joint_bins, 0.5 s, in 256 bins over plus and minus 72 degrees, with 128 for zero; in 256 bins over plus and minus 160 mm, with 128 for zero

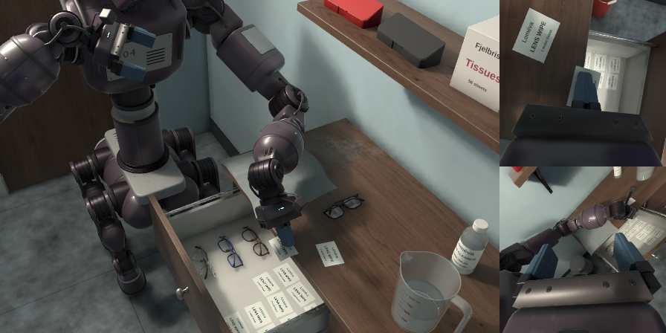R joints 79 65 -19 143 80 -62 -125, 468 -61 1255, 43 82 -38, 80 -54 -27, 94. L joints 67 33 -42 80 -155 71 49, 821 128 872, 65 1 -76, 0 -100 -1, 0. Torso joints 176. Camera 1466 -337 1826, -65 36 -67, 48 88 1

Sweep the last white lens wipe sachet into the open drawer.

128 128 128 128 128 128 128 255 139 129 125 119 136 126 126 0 129
